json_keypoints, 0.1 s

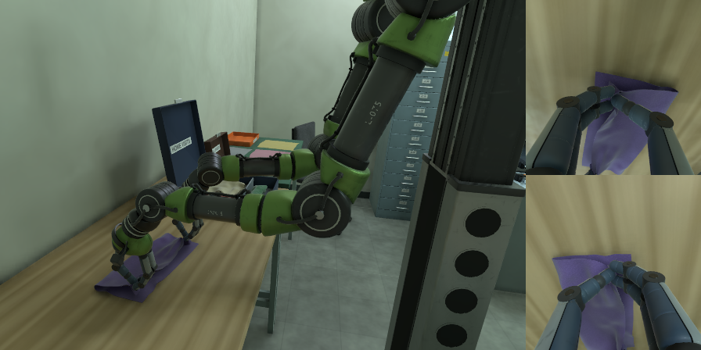R 583 -81 855, 3 1 -100, -99 14 -3, 0, tips 0 -6 145, 12 3 146, -12 3 146. L 613 165 855, 3 -5 -100, 100 3 3, 0, tips 0 6 141, 12 -6 144, -12 -6 144. Base. Camera 219 775 1356, 15 -94 -31, -98 -17 5
{"right": {"points": [579.0, -83.0, 975.3, 592.4, -82.8, 855.6, 572.6, -80.1, 855.1], "thumb": [0.0, -5.8, 144.8], "index": [11.5, 3.2, 145.7], "middle": [-11.5, 2.9, 146.5]}, "left": {"points": [608.9, 170.9, 975.0, 622.8, 165.5, 855.5, 602.8, 165.0, 854.9], "thumb": [0.0, 5.7, 141.1], "index": [11.5, -6.1, 144.3], "middle": [-11.5, -6.3, 144.3]}, "base": [0.0, 0.0, 0.000]}

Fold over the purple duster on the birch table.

{"right": {"points": [578.0, -84.5, 969.1, 588.9, -84.1, 849.2, 569.1, -81.3, 849.1], "thumb": [0.0, 23.7, 125.1], "index": [11.5, -18.5, 133.0], "middle": [-11.5, -22.3, 132.2]}, "left": {"points": [609.1, 172.3, 969.2, 620.4, 167.1, 849.5, 600.4, 166.6, 849.3], "thumb": [0.0, -14.2, 129.1], "index": [11.5, 11.8, 135.0], "middle": [-11.5, 11.7, 135.0]}, "base": [0.0, -0.2, 0.000]}
